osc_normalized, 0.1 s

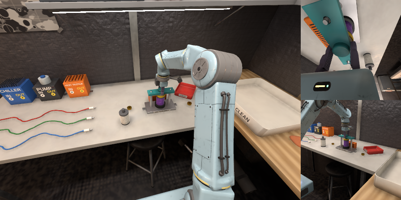R 609 -31 976, 0 0 -100, -100 0 0, 43. Base. Head -12 40. Camera 24 166 1426, 75 -16 -64, -21 -98 0

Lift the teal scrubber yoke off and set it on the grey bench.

[0.000, -0.002, 0.073, 0.000, 0.000, 0.000, 0.06, 0.000, 0.000, 0.000, 0.000, 0.000]
